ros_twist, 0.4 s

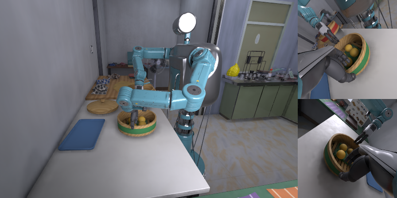R 394 82 876, 0 0 -100, 26 96 0, 40, tips 15 19 124, 21 74 125, 4 74 125. L 456 306 867, 0 0 -100, 26 96 0, 40, tips 15 -19 124, 21 -75 125, 4 -74 125. Base. Camera 512 987 1274, -18 -92 -36, -98 18 3

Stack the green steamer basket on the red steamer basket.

right_twist: {linear: {x: 0.000, y: 0.000, z: -0.082}, angular: {x: 0.00, y: 0.00, z: 0.00}}
right_gripper: {position: 0.040}
right_thumb: {thumb_x: 0.000, thumb_y: 0.000, thumb_z: 0.000}
right_index: {index_x: 0.000, index_y: 0.000, index_z: 0.000}
right_middle: {middle_x: 0.000, middle_y: 0.000, middle_z: 0.000}
left_twist: {linear: {x: -0.002, y: 0.001, z: -0.063}, angular: {x: 0.00, y: 0.00, z: 0.00}}
left_gripper: {position: 0.040}
left_thumb: {thumb_x: 0.000, thumb_y: 0.000, thumb_z: 0.000}
left_index: {index_x: 0.000, index_y: 0.000, index_z: 0.000}
left_middle: {middle_x: 0.000, middle_y: 0.000, middle_z: 0.000}
cmd_vel: {linear: {x: 0.000, y: 0.000}, angular: {z: 0.000}}
